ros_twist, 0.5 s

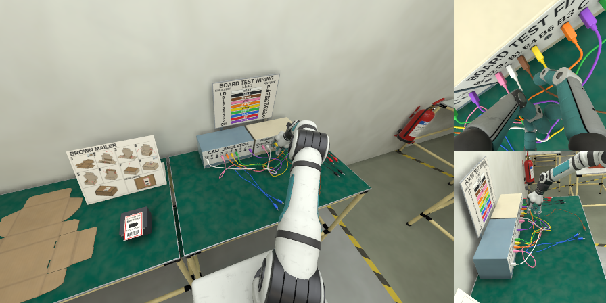R 741 -423 972, 50 0 -86, -86 -1 -50, 39, tips 0 28 100, 20 -6 145, 16 22 109, -16 22 108, -22 -2 146. Base. Camera 21 157 1732, 69 -24 -68, -32 -95 0

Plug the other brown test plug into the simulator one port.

twist: {linear: {x: -0.006, y: -0.001, z: 0.012}, angular: {x: 0.00, y: 0.00, z: 0.00}}
gripper: {position: 0.039}
thumb: {thumb_x: 0.000, thumb_y: 0.000, thumb_z: 0.000}
index: {index_x: 0.001, index_y: 0.000, index_z: 0.005}
middle: {middle_x: 0.000, middle_y: 0.000, middle_z: 0.000}
ring: {ring_x: 0.000, ring_y: 0.000, ring_z: 0.000}
little: {little_x: 0.000, little_y: 0.000, little_z: 0.000}
cmd_vel: {linear: {x: 0.000, y: 0.000}, angular: {z: 0.000}}
